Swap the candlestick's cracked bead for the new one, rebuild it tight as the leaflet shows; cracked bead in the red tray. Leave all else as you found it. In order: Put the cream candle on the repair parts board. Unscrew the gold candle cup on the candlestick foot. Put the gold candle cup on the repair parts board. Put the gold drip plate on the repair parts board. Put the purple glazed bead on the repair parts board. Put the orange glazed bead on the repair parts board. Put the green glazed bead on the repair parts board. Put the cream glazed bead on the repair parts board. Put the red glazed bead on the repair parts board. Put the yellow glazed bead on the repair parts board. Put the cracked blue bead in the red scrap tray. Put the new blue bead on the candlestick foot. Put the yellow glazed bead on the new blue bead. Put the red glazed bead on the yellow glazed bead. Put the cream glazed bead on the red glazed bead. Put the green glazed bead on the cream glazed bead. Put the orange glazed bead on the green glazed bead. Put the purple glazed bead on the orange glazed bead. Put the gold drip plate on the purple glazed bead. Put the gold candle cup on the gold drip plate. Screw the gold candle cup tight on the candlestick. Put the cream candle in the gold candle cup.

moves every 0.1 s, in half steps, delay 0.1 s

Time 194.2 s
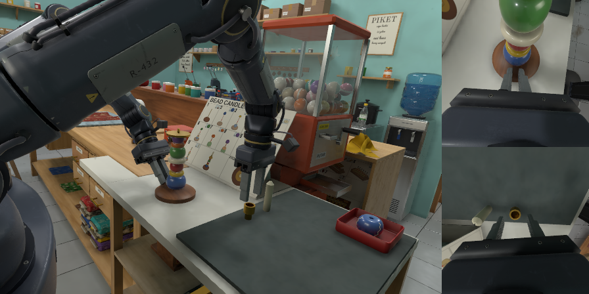C515 R525572400500600499437499422050e496477337 L467583437553576462440500420012e387478447

R498528500500500500491
R498538500
R500538500502500498500
R500532500
R498522498
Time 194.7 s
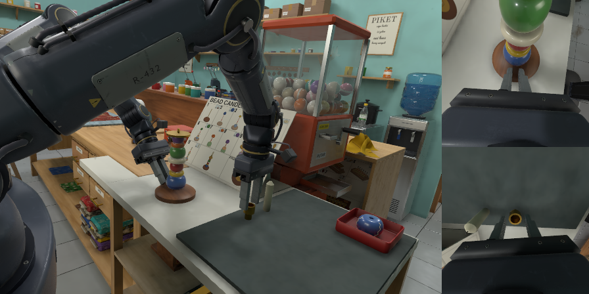C515 R525579400500600500437500423041e498480339 L467583437553576461440500420012e387478447

hold
R500502498
hold
R500500500500500500476
hold
hold
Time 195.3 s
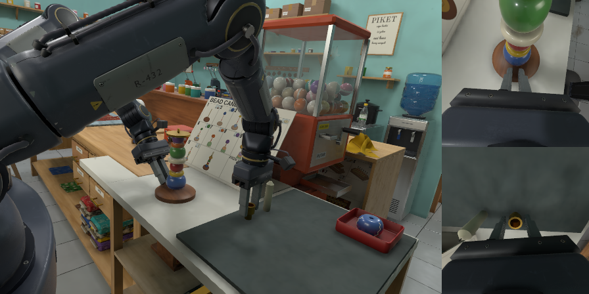C515 R525582400500600500437500423041e498481340 L467583437553576462440500420012e387478447

hold
hold
hold
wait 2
R498476500500498500500
R494452501500496500500
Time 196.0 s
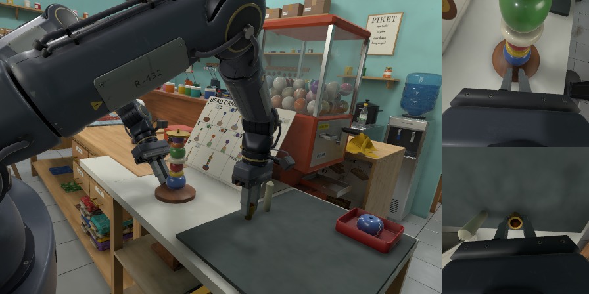C515 R525582400500600500437500423028e498481340 L467583437553576462440500420012e387478447

R485436506500484500500
R476434513500472500500
R471440516500464500500
R471448518500462500500
R469456518500462500500
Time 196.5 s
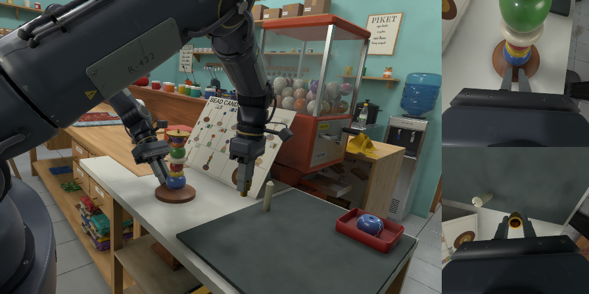C515 R520566403500600500455500411028e495475337 L467583437553576462440500420012e387478447

R469458518500462500500
R469460518500462500500
R469464518500462500500
R467466516500462500500
R467464516500462500500
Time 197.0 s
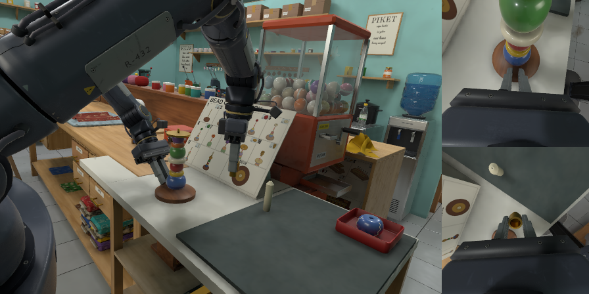C515 R512556408500600500488500401028e492471337 L467583437553576461440500420012e387478447

R469464516500462500500
R469466518500464500500
R469466518500462500500
R469464518500462500500
R469464516500462500500
